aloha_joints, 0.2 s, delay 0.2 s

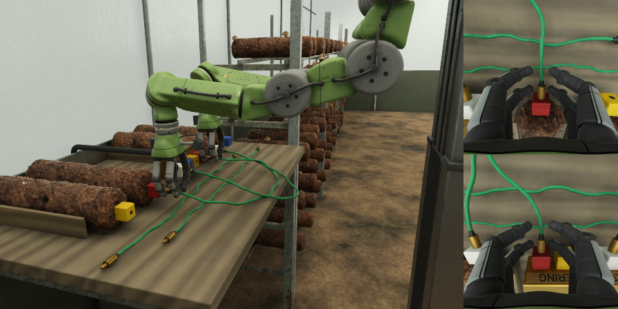R joints -14 17 34 50 132 132 54, 565 -73 67, -5 0 -100, -3 100 0, 25, tips 18 -21 146, 18 20 147, -18 20 147, -18 -20 147. L joints 0 7 53 36 138 122 48, 566 196 55, -3 0 -100, 0 100 0, 25, tips 18 20 147, 18 -20 147, -18 -21 147, -18 20 147. Torso joints 791. Base. Camera 127 979 400, 32 -91 -28, -94 -33 -3
[-0.003, 0.125, 0.927, 0.635, 2.408, 2.130, 0.837, 0.20, 0.018, 0.020, 0.147, 0.018, -0.020, 0.147, -0.018, -0.021, 0.147, -0.018, 0.020, 0.147, -0.244, 0.302, 0.601, 0.880, 2.309, 2.308, 0.941, 0.20, 0.018, -0.021, 0.146, 0.018, 0.020, 0.147, -0.018, 0.020, 0.147, -0.018, -0.020, 0.147, 0.791, 0.000, 0.000, 0.000]

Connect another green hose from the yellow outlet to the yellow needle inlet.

[-0.003, 0.118, 0.941, 0.636, 2.400, 2.144, 0.829, 0.18, 0.019, 0.020, 0.147, 0.018, -0.020, 0.146, -0.018, -0.019, 0.146, -0.018, 0.019, 0.147, -0.245, 0.293, 0.615, 0.883, 2.299, 2.323, 0.931, 0.18, 0.018, -0.020, 0.146, 0.018, 0.020, 0.146, -0.018, 0.019, 0.147, -0.018, -0.020, 0.146, 0.791, 0.000, 0.000, 0.000]
